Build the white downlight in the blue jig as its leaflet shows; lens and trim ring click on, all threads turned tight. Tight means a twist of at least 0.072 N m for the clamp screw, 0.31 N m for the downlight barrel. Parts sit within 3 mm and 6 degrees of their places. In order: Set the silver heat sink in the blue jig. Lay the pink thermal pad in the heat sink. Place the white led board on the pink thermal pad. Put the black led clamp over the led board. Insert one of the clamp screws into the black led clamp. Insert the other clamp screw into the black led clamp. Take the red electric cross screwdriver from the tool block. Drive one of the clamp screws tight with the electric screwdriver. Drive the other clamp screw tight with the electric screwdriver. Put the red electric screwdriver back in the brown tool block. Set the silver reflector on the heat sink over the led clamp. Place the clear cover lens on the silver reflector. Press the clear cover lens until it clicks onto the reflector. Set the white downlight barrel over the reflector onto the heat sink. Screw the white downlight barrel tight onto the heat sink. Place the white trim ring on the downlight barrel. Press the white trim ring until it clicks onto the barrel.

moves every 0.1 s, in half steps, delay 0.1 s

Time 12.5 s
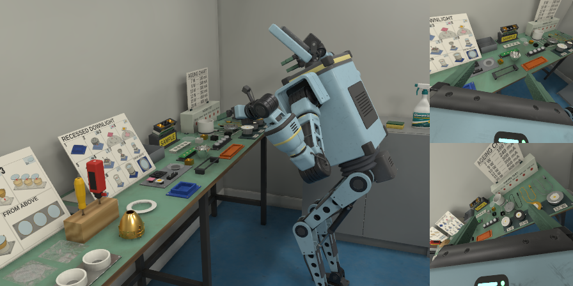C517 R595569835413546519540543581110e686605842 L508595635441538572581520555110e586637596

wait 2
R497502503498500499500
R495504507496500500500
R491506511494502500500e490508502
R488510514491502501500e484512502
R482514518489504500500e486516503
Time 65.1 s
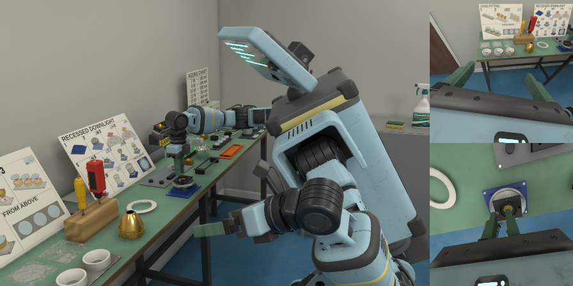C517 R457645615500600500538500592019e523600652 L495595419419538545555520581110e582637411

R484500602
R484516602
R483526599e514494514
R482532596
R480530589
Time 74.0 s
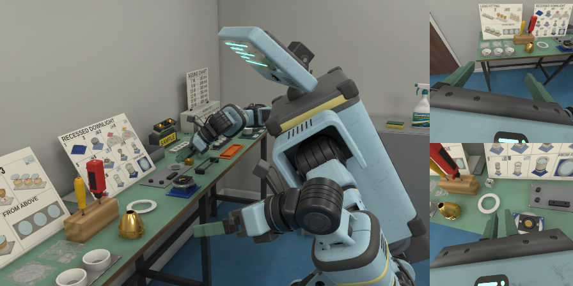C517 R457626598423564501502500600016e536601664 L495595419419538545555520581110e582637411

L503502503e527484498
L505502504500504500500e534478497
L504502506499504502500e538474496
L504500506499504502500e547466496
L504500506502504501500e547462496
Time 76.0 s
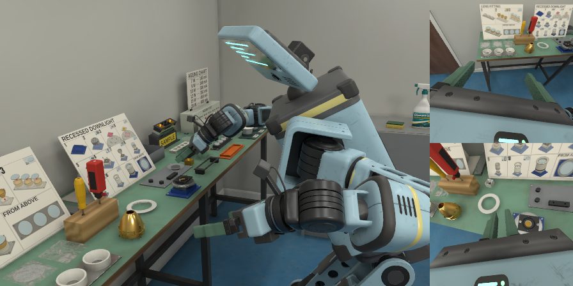C517 R457626598423564501502500600016e536601664 L495595419419538546555520581110e612594409

hold
hold
B501499498
B504494489
B508487476
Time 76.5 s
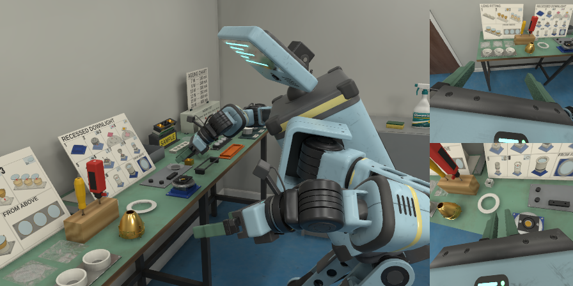C517 R457626598423564501502500600016e537601664 L494595419419538546555520581110e612594409

B513479462
B518473450
B520468441
B521466437
B521466437
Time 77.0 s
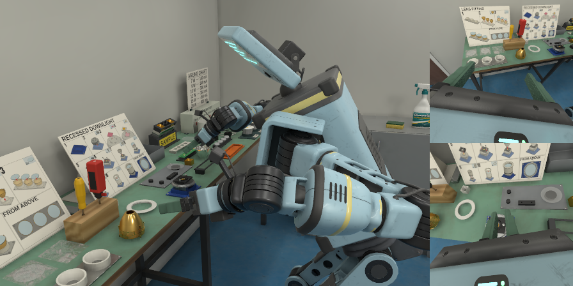C517 R463626630424564513517500599016e552601683 L474596447427538557567520572110e589594419

B521467439
B518470445
B515476455
B511483468
B506491482
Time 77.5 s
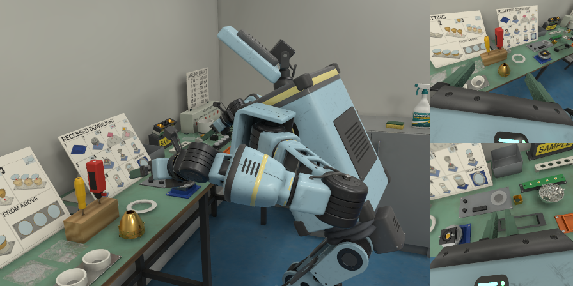C517 R481626673429564528537501593016e579601705 L453595492441538571580520556110e559594440

L500502494500500500500
hold
hold
hold
hold
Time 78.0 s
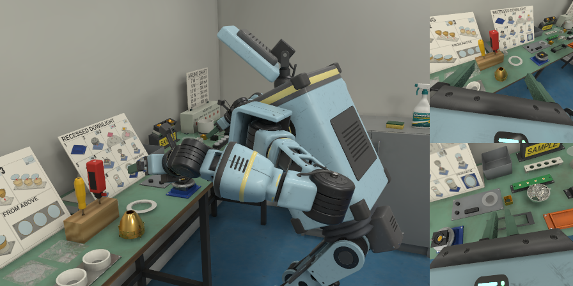C517 R485626678430564531540500592016e584601708 L451596498443538573582520553110e556594443

hold
hold
hold
L499500502
L498504506501502498500
L494508508503504497500e482518497
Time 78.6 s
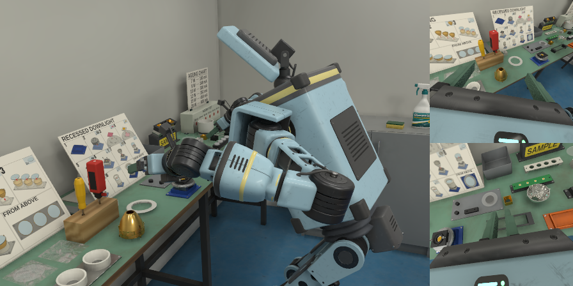C517 R485626678430564531540500592016e584601708 L451596498443538573582520553110e555594443

L490510513504508495500e472528495
L487512521503510493500e459532494
L485516526504512491500e450534495
L483514532504514491500e443538496
L480516537503514488500e434538498
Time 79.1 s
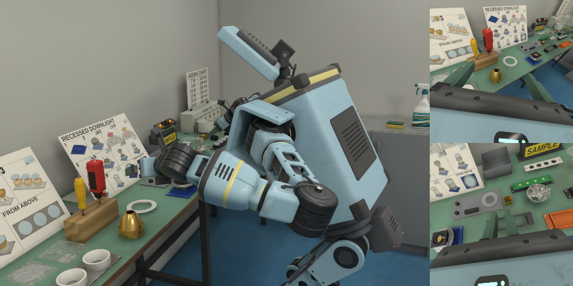C517 R485626678430564531540500592016e584601708 L448599504452538579588513547110e547601442

L477514540499516487500e422534500
L475512544495518487500e414532503
L473508545492518488500e408524507
L470506546490516487500e407516511
L469500543485514489500e406504513
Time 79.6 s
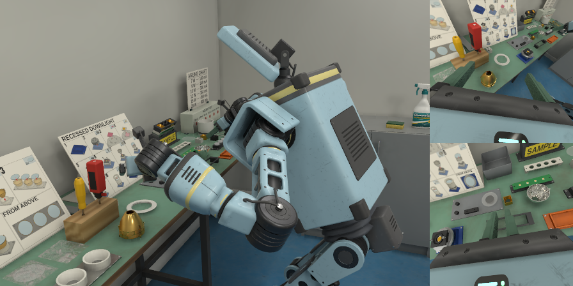C517 R485626678430564531540500591016e584600708 L441602515470546584595504532110e525610443

L471498538482512492500e411500517
L473498530477510497500e418498520
L474500522477508503500e431496521
L474502515478508506500e442496519
L476502512477508508500e452494517
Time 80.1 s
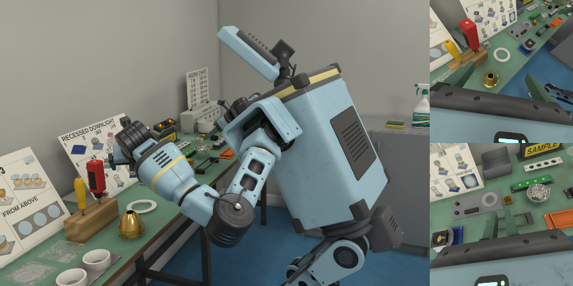C517 R485626678430564531540500591016e584601708 L433602523479562576597506522110e503610448

L478502506478508511500e456494518
L480500502478506512500e463494517
L480498500480504511500e468492515
L481494499481504509500e471488512
L484496498484502508500e476488510
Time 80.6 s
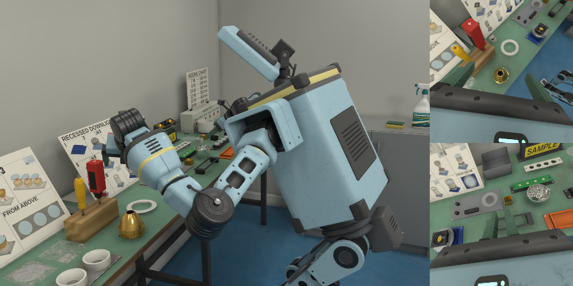C517 R485626678430564531540500591016e584600708 L427601524476574563597519514110e491608453

L486496496486502507500e482490508
L491496496490502504500e487494505
L493496497492500503500e489496506
L494498498495500502500
hold
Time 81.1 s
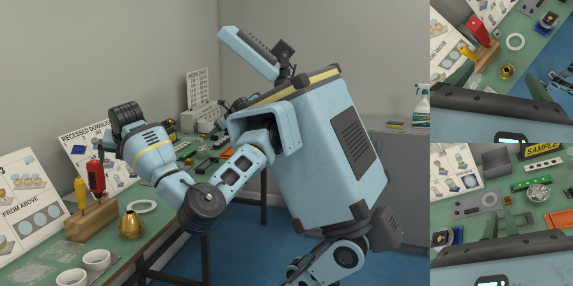C517 R485626678430564531540500592016e584600708 L424600523473579556596525511110e487606455

hold
hold
L478502521488508497460
L455506540474516494460
L443508548469518491460
L442510545469518491500
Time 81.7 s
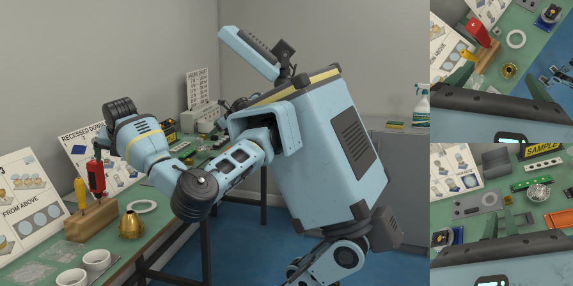C517 R485626678430564531540500591016e584600708 L420600527478584549597524503110e482592455

L441508543468520493500e447344575
L441506543468520493500
L441506547468520493465
L439504548468520493500
L442506545468518493500
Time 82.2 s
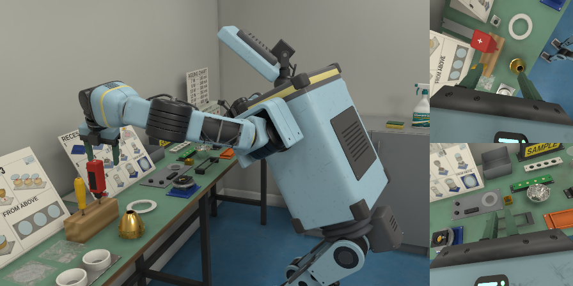C517 R485626678430564531540500591016e584601708 L404602540492597524597513479068e468554477

L445504544470518494500
L455502535476514495500
L469502524484510496500
L485502509492506499500
hold
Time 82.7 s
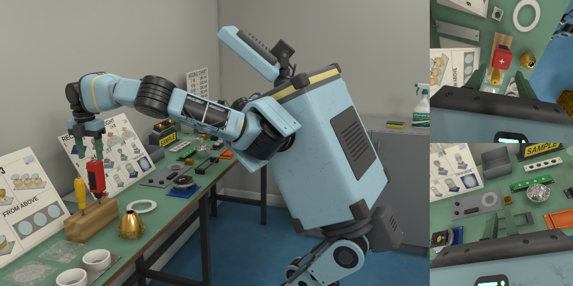C517 R485626678430564531540500591016e584601708 L392603551500600501593500464062e456549508

hold
L500498500
hold
hold
hold
L506514511500498500500
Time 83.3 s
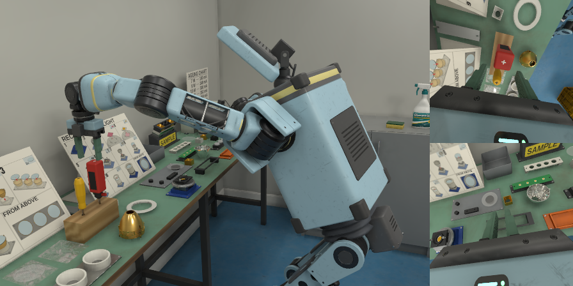C517 R485626678430564531540500592016e584601708 L392603551500600500593500463062e456549509

L511528520500496500500
L510542517
L505550509
L501558503
L500556500
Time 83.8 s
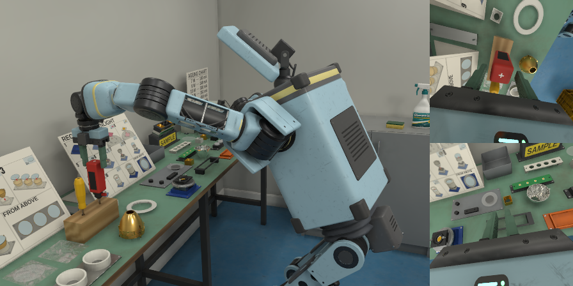C517 R485626678430564531540500591016e584601708 L393613554500600500593500464062e455551509

L500548500
L502540501
L503524499
L501508498
hold
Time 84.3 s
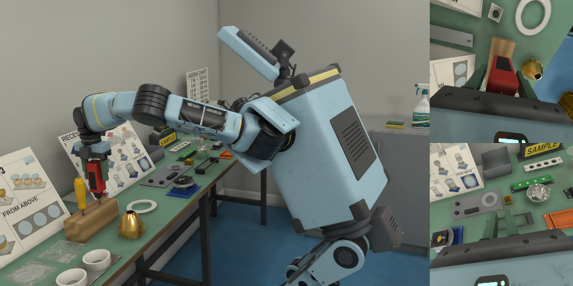C517 R485626678430564531540500591016e584601708 L393623554500600500593500464062e454555509

L499498502500500500460
L499500502500500500460
L500500500500500500460
L500500500500500500460
L503500499500500500490
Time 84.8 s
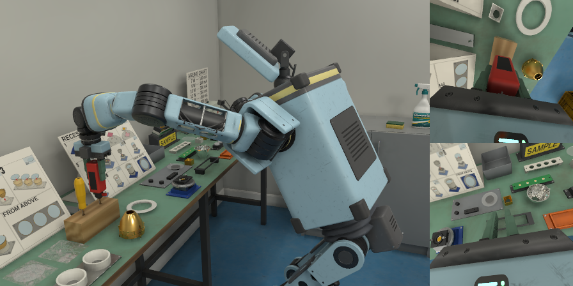C517 R485626678430564531540500591016e584601708 L393623554500600500593500464042e454555509

L503500499500500500490
L500500500501500498490
L500500500
hold
hold
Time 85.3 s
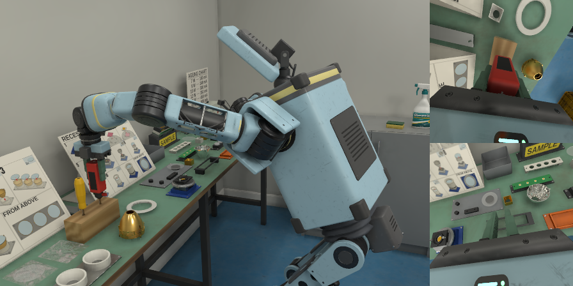C517 R485626678430564531540500592016e584601708 L393623554500600501593500464042e454555508

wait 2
L500482500
L500460500
L499432502
L501416503499498502500
L513420505499492502500
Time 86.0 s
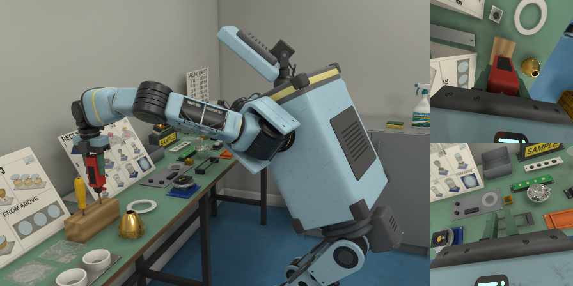C517 R484626678430564531540500591016e584601708 L393616554500600501593500464042e455552509

L530434510500486500500e516472487
L553464518501478498500
L573490522500468500500
L586502523500464500500
L590504524501464498500
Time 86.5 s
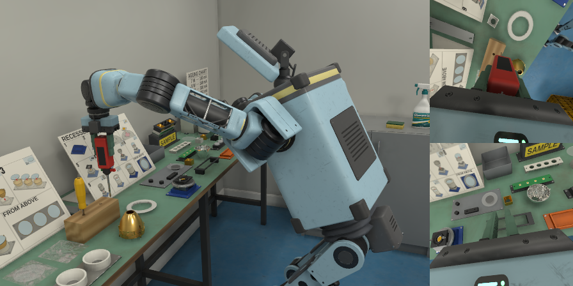C517 R484626678430564531540500592016e584601708 L404603558499600500598501481042e460544504

L589504522499464497500
L583502519499466497500
L563500515501474498500
L539500510500482500500
L518500503500490500500
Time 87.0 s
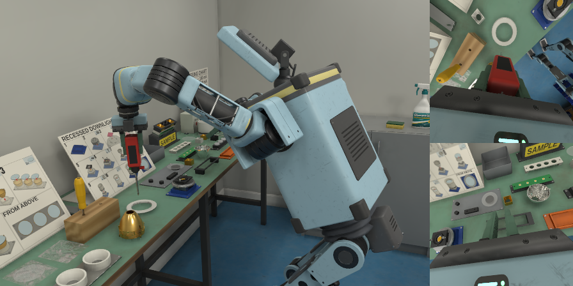C517 R485626678430564531540500592016e584601708 L426604563500600500599500511042e466537498

hold
hold
hold
B501499500
B503495500
B507488500
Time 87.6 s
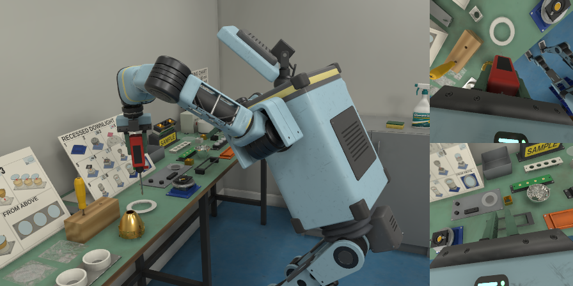C517 R485626678430564531540500591016e584601708 L428604563500600500599500515042e467536498

B512482500
B516476500
B519472500
B521469500
B522466500
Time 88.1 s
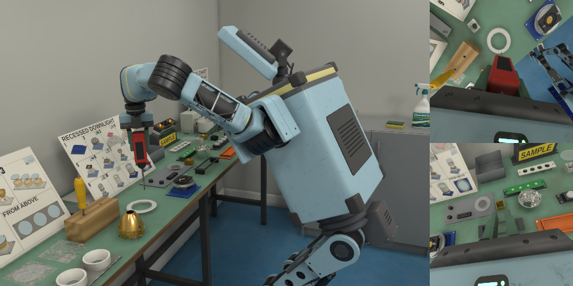C517 R485626690430564531540500591016e584601720 L428604575500600500599500515042e467536510

B523465500
B523465500
B523465500
B522468500
B520471500
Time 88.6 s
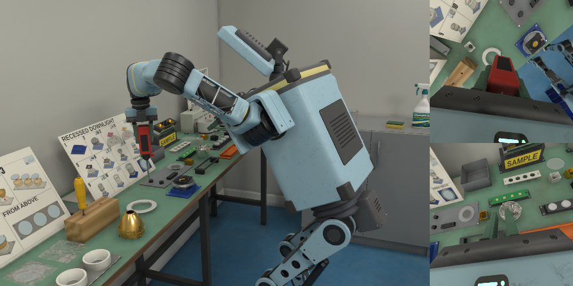C517 R485626713430564531540500591016e584601743 L428604598500600500599500515042e467536533

B517475500
B513479500
B509485500
B506491500
hold
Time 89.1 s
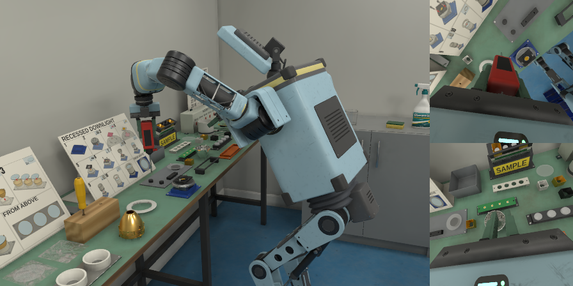C517 R485626728430564531540500592016e584601758 L428604613500600500599500515042e467536548

hold
hold
hold
hold
hold
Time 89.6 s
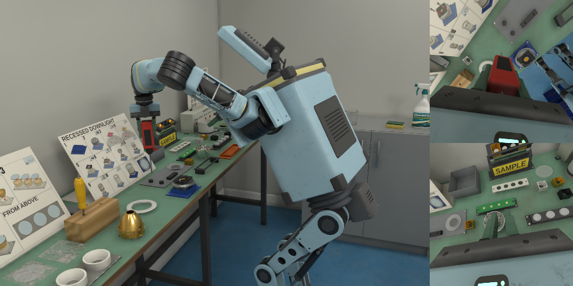C517 R485626729430564531540500592016e584601759 L428604614500600500599500515042e467536549

hold
L518498503500494500500
L537498509500486500500
L560496516500476500500e512490492
L580496522500470500500e510492491
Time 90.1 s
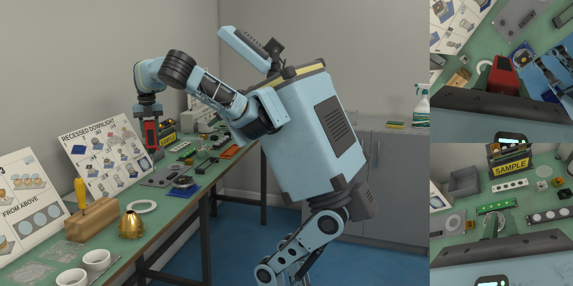C517 R484626729430564531540500592016e584601759 L431604615500600500598500520042e468535548

L586496523498466499500e511490494
L584494522499464497500e507492499
L578496521499464497500e509488504
L568500518501466498500e507490505
L556504512500474500500e499500502
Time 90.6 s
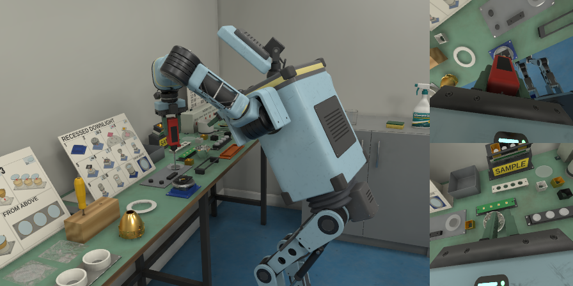C517 R485626729430564531540500591016e584601759 L453604620500600500587500549042e471532547

L540502508500482500500e499500502
L523502503
hold
hold
hold
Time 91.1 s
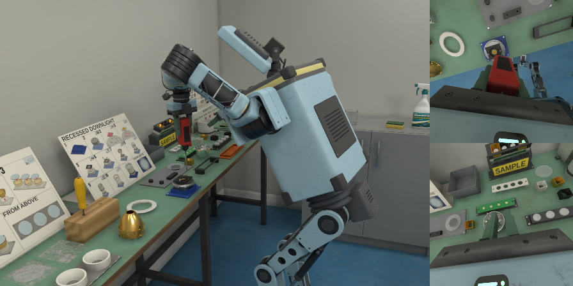C517 R485626729430564531540500591016e584601759 L462605622500600500579500561042e471532548

L500498500
hold
hold
L496508498
L493516495
L495512496
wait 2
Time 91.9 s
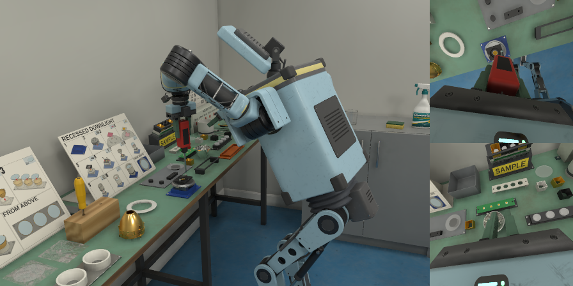C517 R484626729430564531540500592016e584601759 L461608622500600500580500561042e470533548

L500498500
L500504500
L500508500
L501510498
L500510500
L500512500500498500500
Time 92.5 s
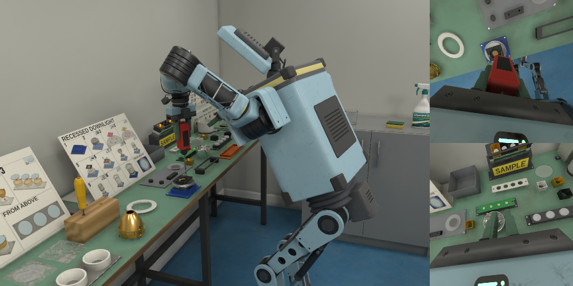C517 R485626729430564531540500591016e584601759 L461610621500600500580500561042e470533548

L500512500
hold
hold
hold
L501510498
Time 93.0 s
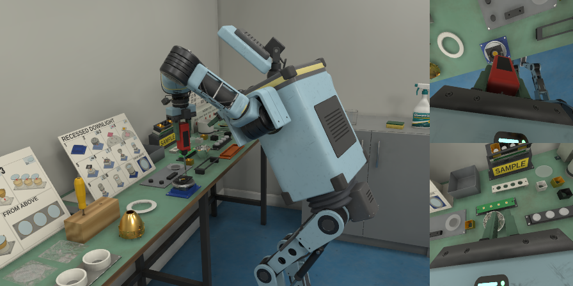C517 R485626729430564531540500591016e584601759 L461610622500600500579500561042e470533548

hold
hold
hold
hold
hold
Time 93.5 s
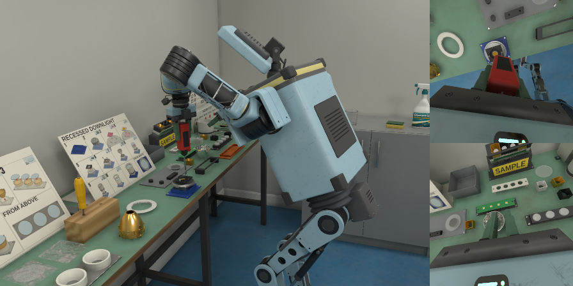C517 R485626729430564531540500591016e584601759 L461610622499600500579500561042e470533548

hold
hold
L500510500
hold
hold
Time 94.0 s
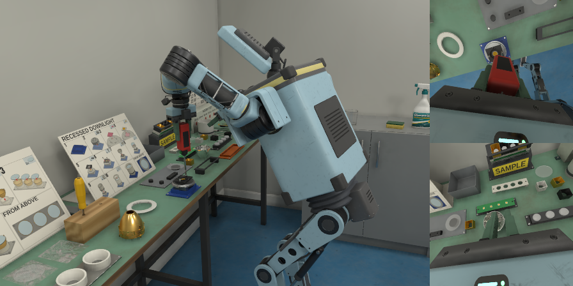C517 R485626729430564531540500592016e584601759 L461610622499600500579500561042e470533548

hold
L501510498
hold
hold
hold
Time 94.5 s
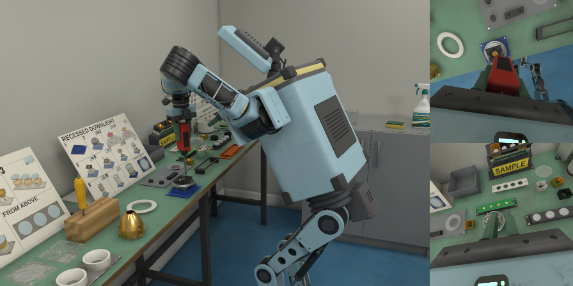C517 R485626729430564531540500592016e584601759 L461610622499600500579500561042e470533548

hold
hold
L500510500
hold
hold
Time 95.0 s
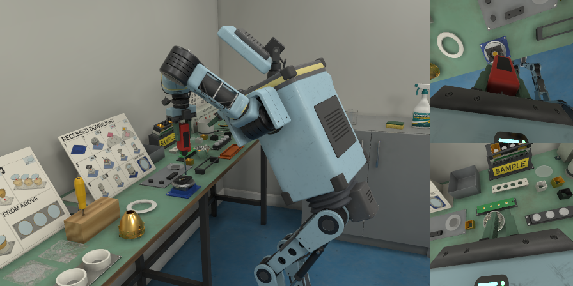C517 R485626729430564531540500591016e584601759 L461611622499600500579500561042e470533548

L499510497
hold
L501510498
hold
hold
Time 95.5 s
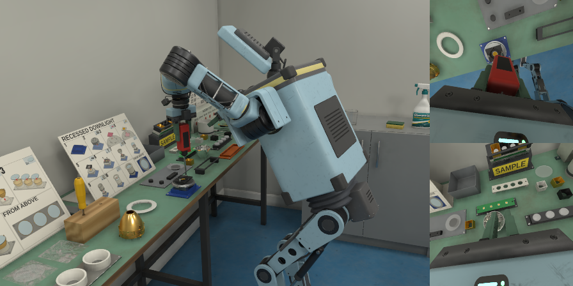C517 R485626729430564531540500592016e584601759 L461611622499600500579500561042e470533548

hold
hold
hold
L500510500
hold
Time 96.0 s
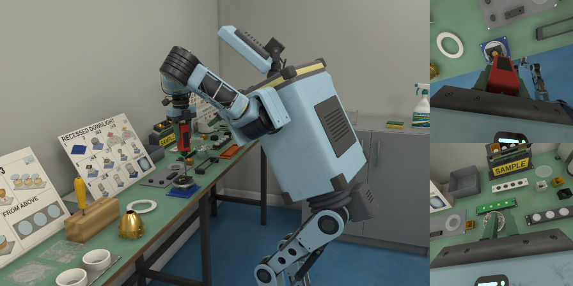C517 R485626729430564531540500591016e584601759 L461611622499600500579500561042e470533548

hold
L501510498
hold
hold
hold
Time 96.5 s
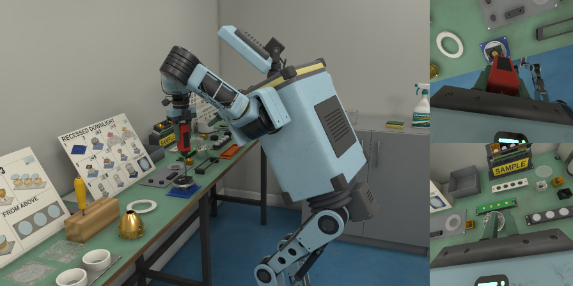C517 R485626729430564531540500591016e584601759 L461611622499600500579500562042e470533549

hold
hold
hold
hold
L499510497
